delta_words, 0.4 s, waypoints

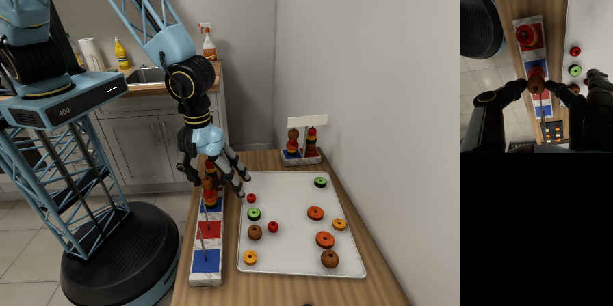R -92 419 494, -1 100 0, 98 1 -22, 34, tips 0 -30 176, 30 103 173, 0 27 178, -30 97 176. Camera 546, -4 56 83, 100 7 0

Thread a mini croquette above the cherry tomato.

R up 8 open 13t500492500i500506497m500508500r500512494
